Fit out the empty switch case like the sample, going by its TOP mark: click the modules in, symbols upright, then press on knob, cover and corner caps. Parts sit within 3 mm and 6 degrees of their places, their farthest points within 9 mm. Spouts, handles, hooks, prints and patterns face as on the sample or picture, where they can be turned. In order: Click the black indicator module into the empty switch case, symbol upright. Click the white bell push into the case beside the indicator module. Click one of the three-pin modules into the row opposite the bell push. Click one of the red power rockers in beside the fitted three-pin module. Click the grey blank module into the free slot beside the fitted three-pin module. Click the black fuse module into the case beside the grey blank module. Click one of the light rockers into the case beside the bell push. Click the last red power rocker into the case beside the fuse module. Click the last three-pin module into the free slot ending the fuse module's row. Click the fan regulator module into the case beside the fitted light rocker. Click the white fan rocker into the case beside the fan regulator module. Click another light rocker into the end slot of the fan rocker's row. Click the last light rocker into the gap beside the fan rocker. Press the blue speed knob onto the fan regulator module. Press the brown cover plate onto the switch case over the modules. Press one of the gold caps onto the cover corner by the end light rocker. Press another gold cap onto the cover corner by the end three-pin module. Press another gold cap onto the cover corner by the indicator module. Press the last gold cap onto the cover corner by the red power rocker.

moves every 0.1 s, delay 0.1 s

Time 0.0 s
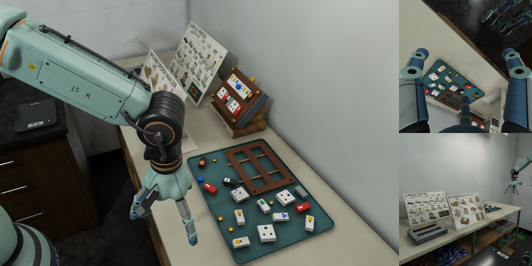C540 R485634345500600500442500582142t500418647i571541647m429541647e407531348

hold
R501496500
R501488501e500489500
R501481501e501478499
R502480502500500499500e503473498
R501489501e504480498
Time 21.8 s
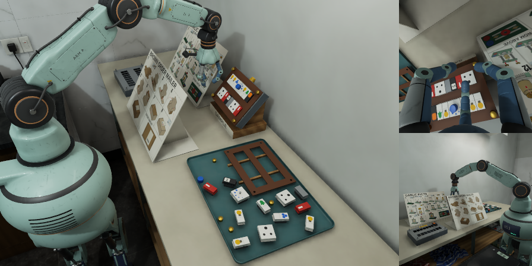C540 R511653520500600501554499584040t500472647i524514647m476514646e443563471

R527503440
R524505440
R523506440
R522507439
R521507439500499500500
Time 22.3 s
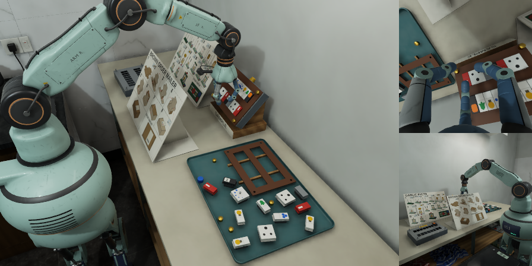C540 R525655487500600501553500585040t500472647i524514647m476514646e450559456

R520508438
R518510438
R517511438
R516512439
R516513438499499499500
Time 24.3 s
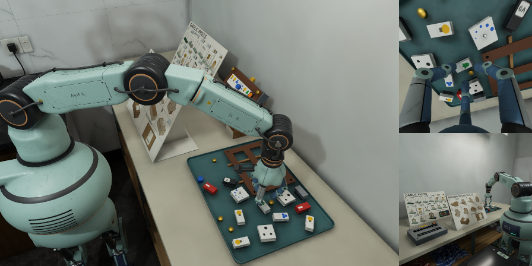C540 R550680392500600500552500586040t500472647i524514647m476514646e470586407

R500507500500501500500
R500512500500503500500
R500515501500503500500
R500514501
R500512500500501500500
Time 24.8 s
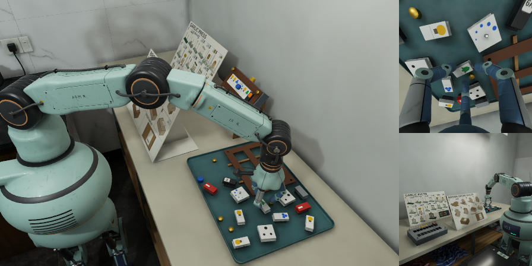C540 R550686392500600500554500584040t500472647i524514647m476514646e470588407

R500509500
R500506500
hold
hold
Rt500506500i495497500m505498500
Rt500503500i498499500m501499500
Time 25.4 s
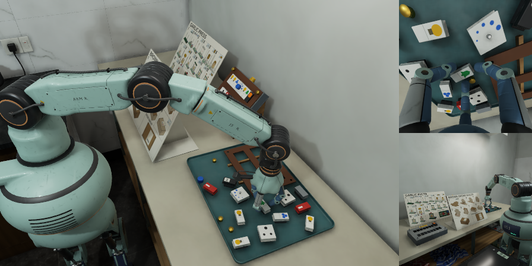C540 R550689392500600500555500583040t500472647i524514647m476514646e471591407

Rt500506498i492496497m507496497
Rt500505500i496498500m504498500
hold
Rt500503501i498499502
Rt500499500i497498500m503498500
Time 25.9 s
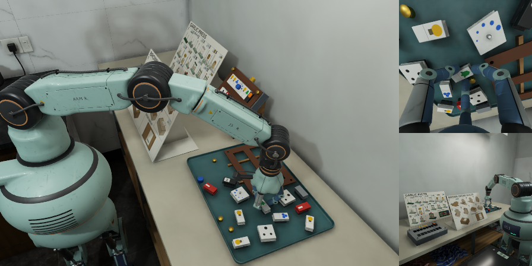C540 R550689392500600500555500583026t500479647i518511646m481511646e471591407

Rt500499500i496498500m504498500
Rt500503499i497498499m502499499
Rt500508497i493496496m506496497
Rt500511496i488493494m510494495
Rt500511496i487492493m512493494
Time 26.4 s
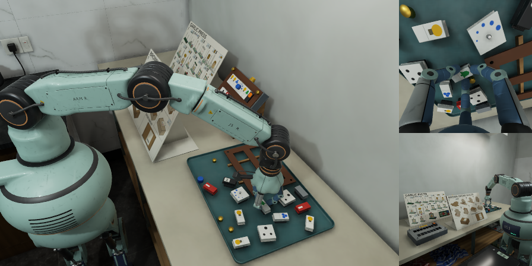C540 R550689392500600500555500583022t500480646i515509646m483510646e471591407

Rm513493493
Rt500510495m513492493
Ri488493493
Rt500511495i487493493
Rm513492493
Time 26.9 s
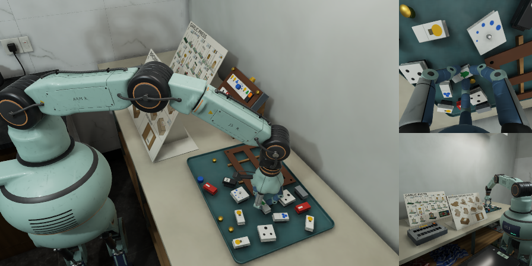C540 R550689392500600500555500583020t500481646i515509646m484510646e471591407

R500499500i486492493
R500492500t500512495i486492492m514491492
R499483502
R494474511500502500500m515491492
R489471524500504500500i485492492
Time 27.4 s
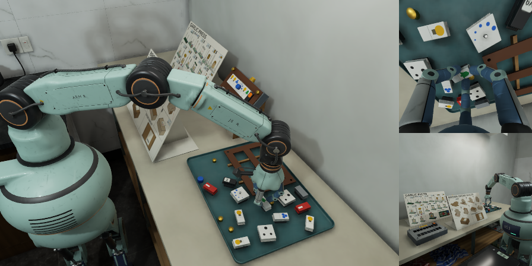C540 R549684393500600500555500583020t500482646i514509646m484510646e470588407

R484476541500506501500t500513494i484491491m516490491
R481484554500508501500
R479488559500509501500
R479490560500510500500
R479491560500511500500
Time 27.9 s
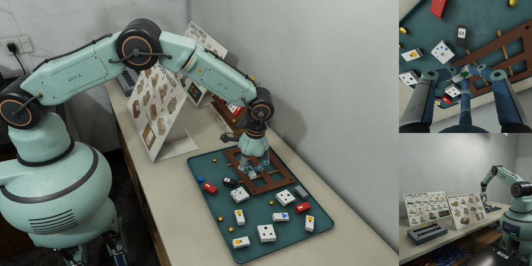C540 R540674418500600500566500575020t500482646i514509646m484510646e465569420

R480491560500512501500
R480491560500513501500
R479491559500513501500
R478491559501514501500
R478492559501514500500
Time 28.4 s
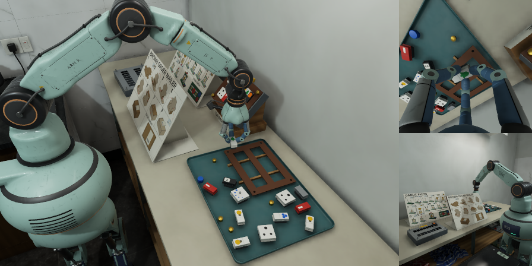C540 R529669451500600499582501557020t500482646i514509646m484510646e457560438

R477492559500515500500
R477491559500515501500
R476492559500516501500
R476492558500516500500
R475492558501516500500i485492492m516491491
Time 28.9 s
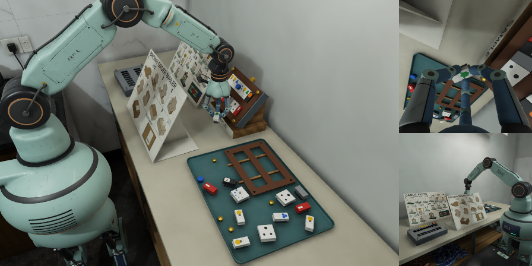C540 R517664483499600499595501531020t500482646i514509646m484510646e449556454

R474492557501516501500
R473492557500516501500
R473493556500515500500
R472493556500515500500
R470493556500515501500
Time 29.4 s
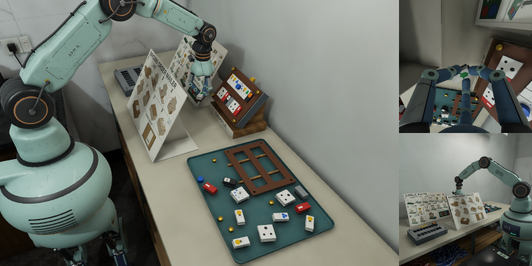C540 R503660515499600499600501502018t500482646i513508645m485511645e440557469

R469494555500515501500t500513493i487494492m515489491
R468495554501515500500
R467495553501515500500
R465496553500514500500
R463498552500513500500
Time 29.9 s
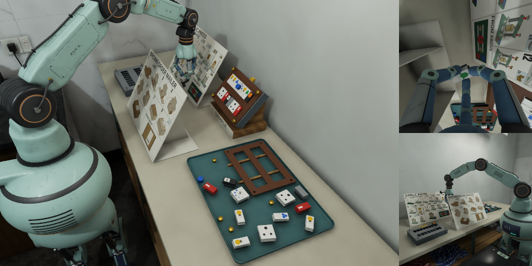C540 R485657545498600499597501474018t500482645i512509645m484511645e432563483

R461500550500512500500
R459502547500512500500i488494494m515488491
R456505546500511501500
R453509543501510501500
R452514539501509500500
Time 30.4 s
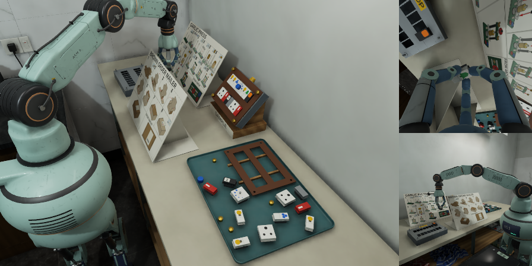C540 R463658571498600499589501454018t500482645i512509645m484511645e423576497

R451520534500508500500
R452526528500506500500
R457528521
R464527514t499513494m515487491
R474522508
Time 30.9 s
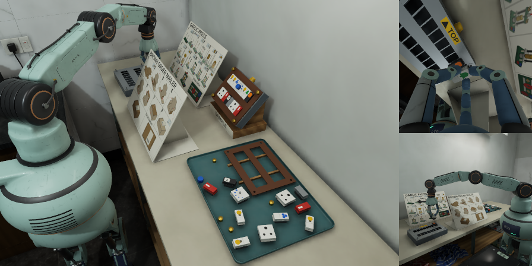C540 R438671587498600499583501445018t500482645i512509645m484511645e411590506

R485514503
R494507501
hold
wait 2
R500500500
Rt499513494i489495495m516487490
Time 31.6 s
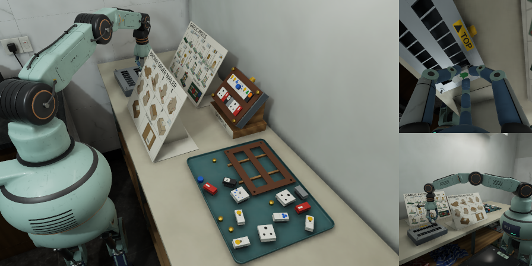C540 R432676588498600499583501445018t500482646i512509645m484510646e407592508

hold
Rt499512495i492496497m513488492
Rt499510496i495498498m510490494
R500501500500500501500t499510496m511489493
R501502500499499501500t499510495
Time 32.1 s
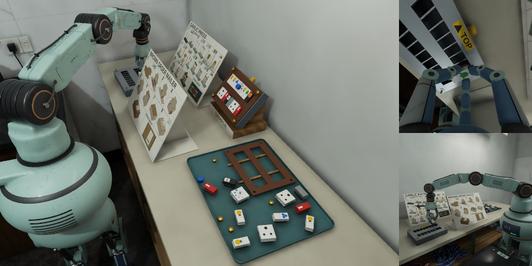C540 R432676588498600499583501445019t500482646i513509646m484510646e407592508

R501505500499499501500t499510495
R501508500499499501500
R501509501499499501500
R501510500
R501508500
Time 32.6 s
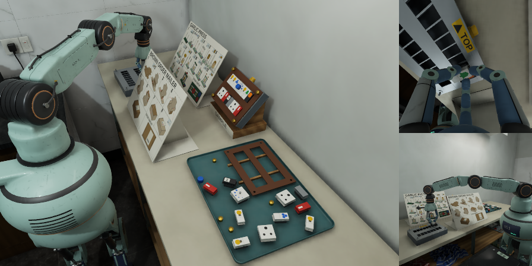C540 R432680588496600497584502446019t500482646i513509646m484510646e408598509

R500506500
hold
Rt499511495i493497497m512488492
Rt499512494i491496495m514487491
Rt499513493i489495494m515486490
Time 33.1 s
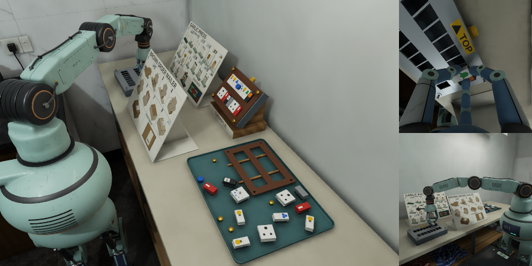C540 R433682589496600498584502446019t500482646i513509646m484510645e408600509

Rt499511495i491496496m512489493
Rt500503499i497499499m504496498
Rt500499500i501501500m499501500
Rt500497500i503502500m497501500
Rt500495500i505503500m496502500
Rt500493500i508504500m494502500
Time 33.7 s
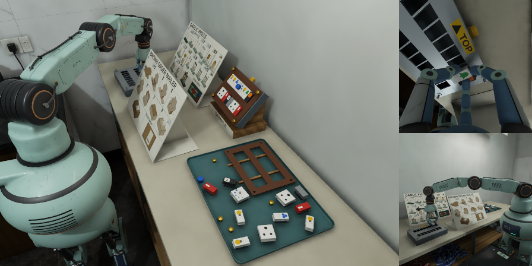C540 R433682588496600498584502446024t500480646i515510646m482512646e408600509

Rt500495501i507503501m495502501
Rm498500501
R500498500i502500501
R500489500
R500481500500502500500
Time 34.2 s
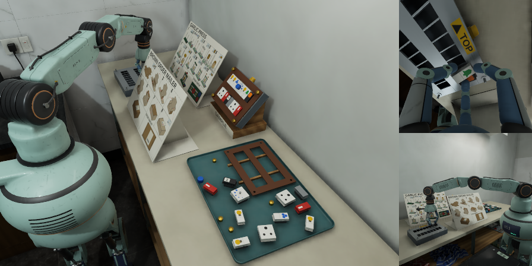C540 R432681588496600497584502446036t500474647i522513647m478513647e408599509

R496486501501515499500
R493495501501529498500t500504500i497498500m503498500
R491500501500535497500t500510496i488493495m511493495
R491500502500534497500t500505500i496497500m504498500
R494500502500522498500t500507497i491495496m508495496
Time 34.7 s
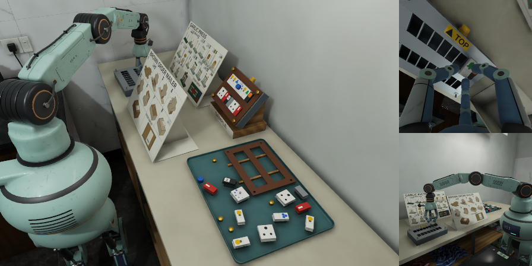C540 R430677589499600500555500416022t500480645i516509645m484509645e406592509

Rt500516492i480489488m520489488
Rt500503499i495497498m505498498
R500501500t500509496i488493493m511494494
R500504500t500490506i511507507m489507507
R500508500
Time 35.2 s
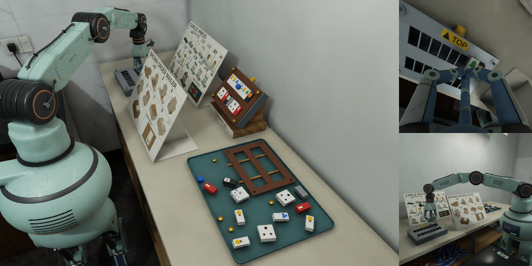C540 R429677589500600500544500410000t500490642i506503640m494503640e405591509

R500510500
R500510500i505503502
R500509500t500499500
R500510499i503502501m497502501
R500512500i504502502
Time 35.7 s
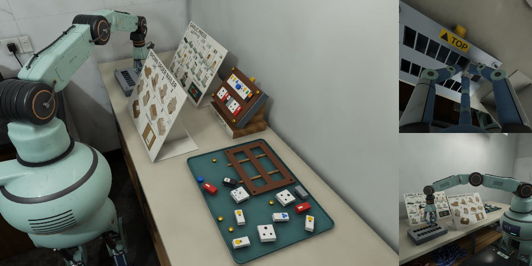C540 R429680589500600500544500410020t500480647i515508646m485508645e405593509

R500511500i504503502m496503502
R500514499i505503502
R500516499m495504503
Ri505504503m494504504
R500514500i505504504m493505505
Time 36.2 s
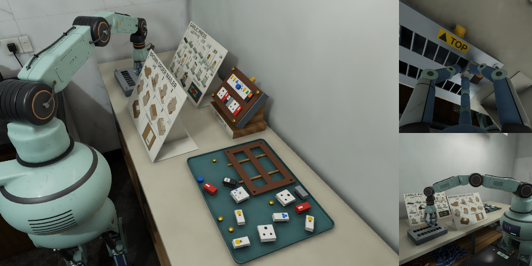C540 R429682589500600500544500410020t500480647i515508644m485508644e405594509

Ri506505504
Ri507505504m493505505
R500510500i508505504
R500503500i508505505m492505505
R502493499i509506505m491506505
R512479497500498500500
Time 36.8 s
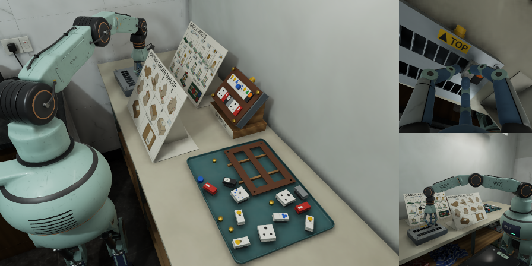C540 R429682589500600500544500410023t500480647i517510647m483510647e405595509

R524466495501496500500t500494500i507504500m493504500
R539464490500494500500t500483500i511506498m489506498
R550470485500492500500t500480500i512506497m488506497
R555478480500491500500t500486500i509505498m491505498
R556481474500490500500
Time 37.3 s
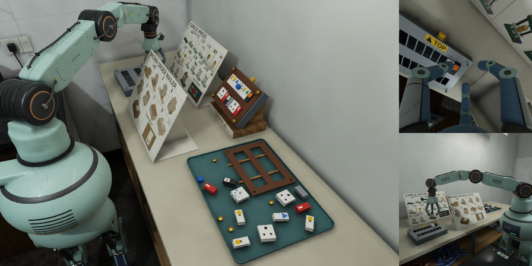C540 R447666584500600500553500415058t500463647i532519647m468519647e412588505

R553485468500489500500
R551488463500488500500
R548490459500488500500
R544493455499488500500
R541495452499487499500
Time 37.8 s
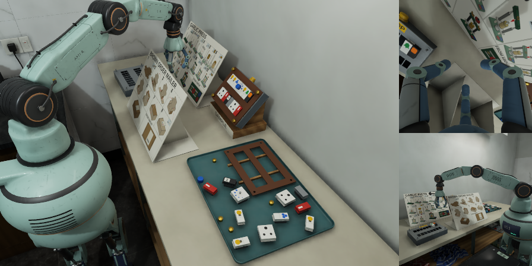C540 R475659565499600501570501429065t500460647i535520647m465520647e426578495

R539497450500486499500
R536499447500486500500
R534500446499486500500
R531501446499485500500
R530502444500485500500
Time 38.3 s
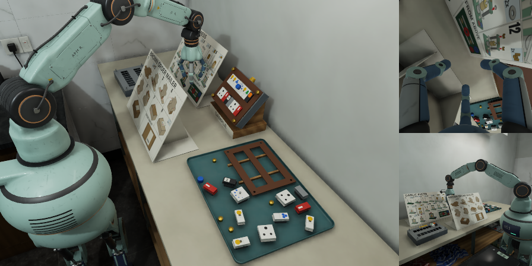C540 R495658536500600500586500450065t500460647i535520647m465520647e435565481

R528503443500485500500
R527504442499485500500
R525505441499485499500
R524505441500484499500
R523505440500484500500
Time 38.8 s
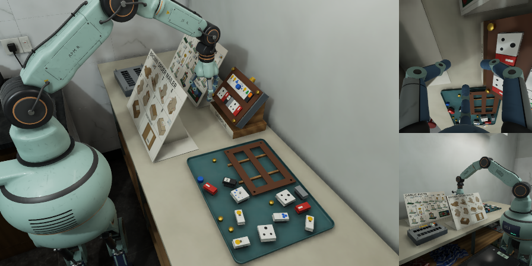C540 R509660505500600500597500476065t500460647i535520647m465520647e442557466

R522505440499485500500
R521506441499485500500
R521506441500485500500
R520507441500485500500
R519507439499485499500
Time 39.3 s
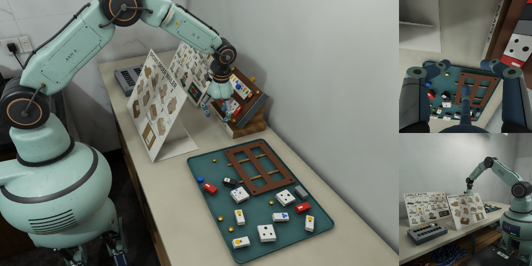C540 R521663472500600501600500505065t500460647i535520647m465520647e449554451

R519507439499486499500
R518508439499486500500
R517508440499487500500
R517508440500487500500
R517508439500488500500
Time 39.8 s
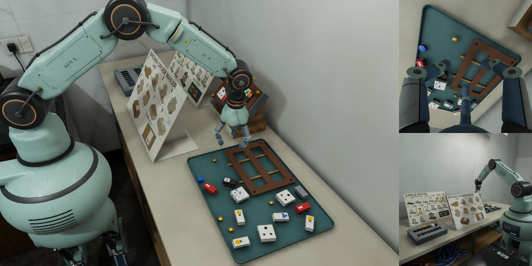C540 R530667438500600500595500530065t500460647i535520647m465520647e456557435

R517508439499489499500
R516509439499489499500
R516509439500490500500
R516509439500491500500
R516510439499492499500
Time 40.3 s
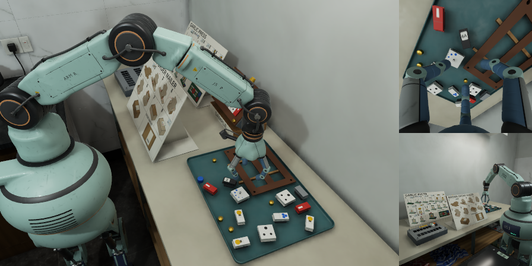C540 R539672405499600501587500549065t500460647i535520647m465520647e462565417

R516511440499493499500
R515511440499495500500
R514510446
R512509455
R509508468500500499500
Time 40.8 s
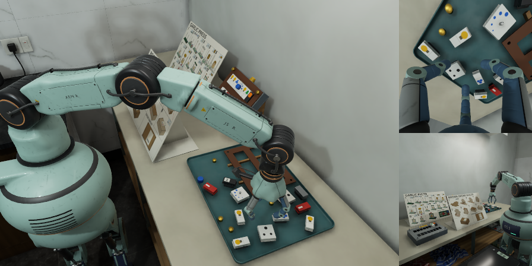C540 R546677374499600500582501557065t500460647i535520647m465520647e467583399

R506506480
R503503491
R501501498
hold
hold
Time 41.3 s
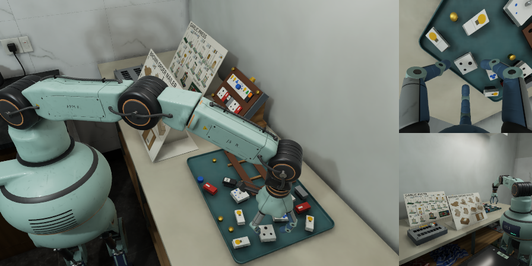C540 R548680366500600500582500557065t500460647i535520647m465520647e468594393

hold
R501504500
R501508501
R501512501
R501516501
R501516501
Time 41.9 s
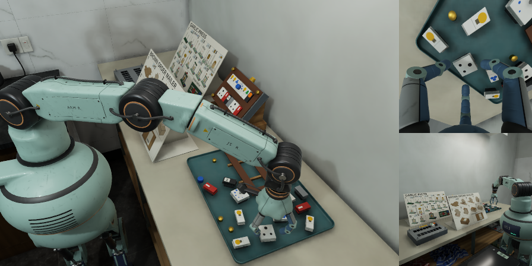C540 R548683366500600500582500557065t500460647i535520647m465520647e469596393

R500514501500501500500
R500509500
R500506500
hold
R500501500
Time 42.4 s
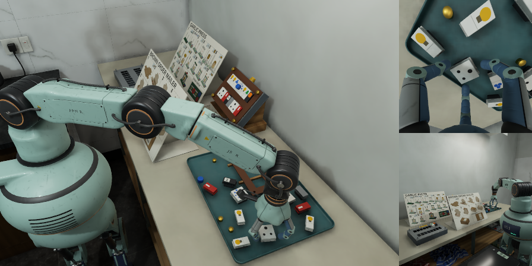C540 R549689367500600500583500556065t500460647i535520647m465520647e469600393

Rt500506500i495497500m505497500
Rt500512500i490494500m510494500
Rt500512500i490494500m510494500
Rt500511500i490494500m511494500
Rt500503499i498499499m504496498
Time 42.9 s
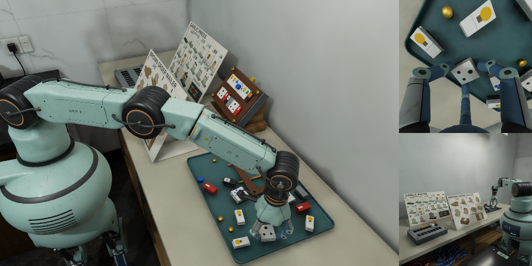C540 R549689367500600500583500556049t500468647i528516647m471518647e469600393

Rt500507496i493496496m510491495
Rt500511494i488493494m515488492
Rt500513494i487493494m516488492
Rt500514495m516488493
Rm516487493
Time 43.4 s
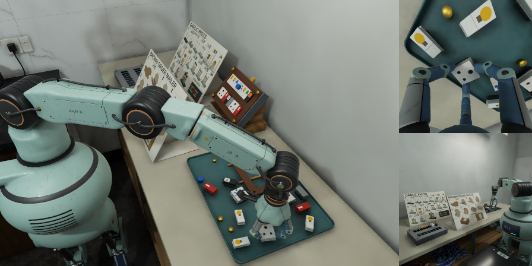C540 R549689367500600500583500556044t500469646i524513645m473517646e469600393

Rm515487493
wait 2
R500491500
R498481501
R486473504500501500500i489495496m515486493
R471470509500502500500
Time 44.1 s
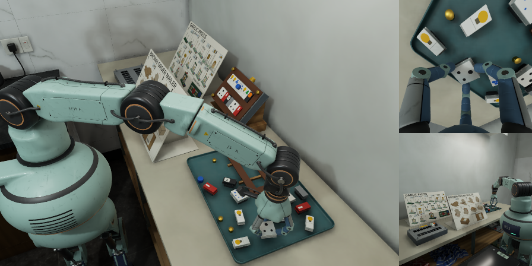C540 R548684367500600500583500556043t500469646i523513645m473517646e469597393

R457469518500504500500
R450471527500506501500
R448474533500506501500
R449475536500507501500
R451476538500508501500m515485492
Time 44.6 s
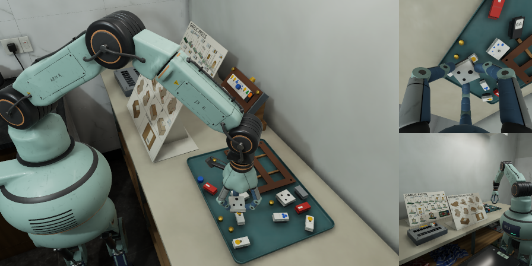C540 R524669380501600500587499549043t500469646i523513645m473517646e456559401

R452477540500508501500
R454479541501508501500
R454480544501509502500
R455481546501509502500
R457482546500509501500
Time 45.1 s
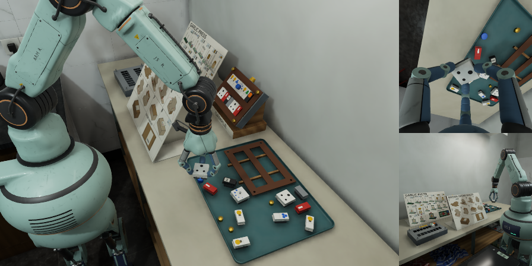C540 R499656402501600499594499534043t500469646i523514645m472516646e437536415

R457483547500510501500
R458485548501510501500
R459486550501511501500
R460487551501511501500
R462489552501510501500
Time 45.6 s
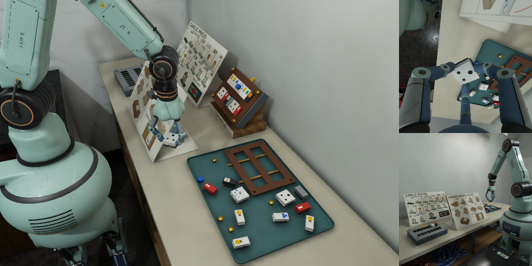C540 R477648428501600499599499516043t500469646i523514645m472516646e415524428

R463491552501511501500i491495497m515484492
R463492554501511501500
R464493554501511501500
R464494556501511501500
R466496556501511501500
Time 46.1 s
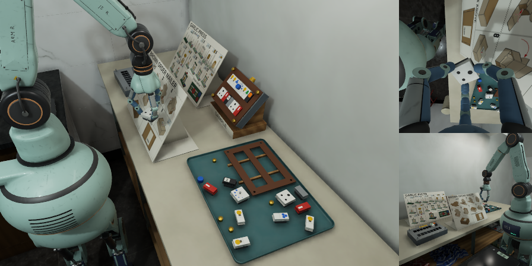C540 R457643457501600499600498496044t500469646i522514645m472515646e398520435

R466498558501511501500
R467500559501511501500
R468501559501510501500
R470503559501510501500
R471505560501510501500i493495497m516486492
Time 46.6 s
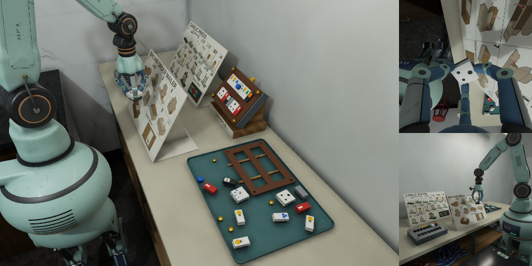C540 R439643488501600499597498477044t500469646i522514645m472515646e392520442

R471507562501510501500
R473509562501509501500
R474512562501509501500
R476514561501509500500
R477516562501509500500
